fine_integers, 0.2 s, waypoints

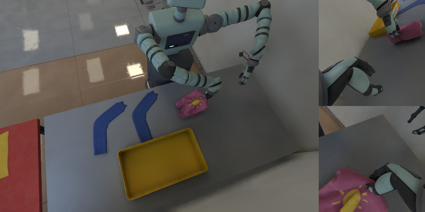R 472 81 98, 0 -43 -90, 1 90 -43, 0, tips 14 36 103, 18 47 105, 4 46 104. L 449 335 172, 0 0 -100, -87 50 0, 37, tips 13 -14 104, 18 -64 105, 3 -64 105. Base. Camera 788 -390 998, -36 16 -92, 31 95 4
47192,8092,9769,211,30601,-6890,0,1370,3568,10288,1798,4747,10463,370,4624,10429,44862,33505,17220,15701,-27166,8,3695,1287,-1443,10439,1785,-6357,10539,337,-6439,10533,0,0,0

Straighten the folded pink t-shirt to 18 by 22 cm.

47098,9526,8419,206,30540,-7208,0,1403,4753,9790,1718,3847,10090,391,4347,10236,44868,33491,17219,15696,-27165,15,3670,1318,-1466,10439,1778,-6286,10536,339,-6447,10529,-5,4,0
